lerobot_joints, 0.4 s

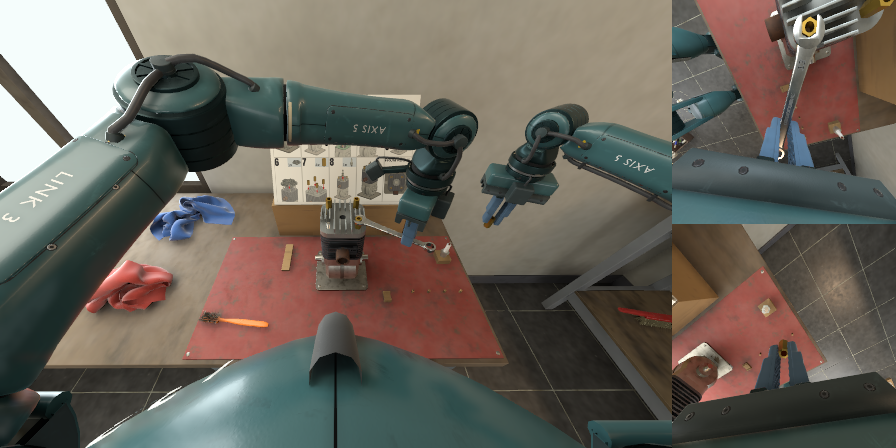R joints 85 62 -83 93 -92 93 -129, 480 -363 230, 0 0 -100, -35 -94 0, 12. L joints 104 -11 -101 73 -71 81 140, 399 -145 258, -3 -1 -100, 85 -52 -2, 12. Torso joints 449. Base. Head 0 46. Camera 110 -1 592, 70 0 -72, 0 -100 0
{"right_j1.pos": 84.8, "right_j2.pos": 62.3, "right_j3.pos": -82.9, "right_j4.pos": 92.6, "right_j5.pos": -92.4, "right_j6.pos": 92.8, "right_j7.pos": -129.2, "right_grip.pos": 11, "left_j1.pos": 103.6, "left_j2.pos": -11.2, "left_j3.pos": -100.6, "left_j4.pos": 72.9, "left_j5.pos": -71.4, "left_j6.pos": 81.3, "left_j7.pos": 139.9, "left_grip.pos": 11, "t1.pos": 448.7, "forward.pos": 0.0, "left.pos": 0.0, "turn_left.pos": 0.0, "pan.pos": -0.1, "tilt.pos": 45.9}

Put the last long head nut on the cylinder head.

{"right_j1.pos": 84.8, "right_j2.pos": 62.4, "right_j3.pos": -82.9, "right_j4.pos": 92.8, "right_j5.pos": -92.5, "right_j6.pos": 92.9, "right_j7.pos": -129.0, "right_grip.pos": 0, "left_j1.pos": 104.1, "left_j2.pos": -7.3, "left_j3.pos": -99.8, "left_j4.pos": 82.6, "left_j5.pos": -72.9, "left_j6.pos": 81.2, "left_j7.pos": 131.3, "left_grip.pos": 0, "t1.pos": 448.8, "forward.pos": 0.2, "left.pos": 0.0, "turn_left.pos": 0.0, "pan.pos": -0.1, "tilt.pos": 45.9}
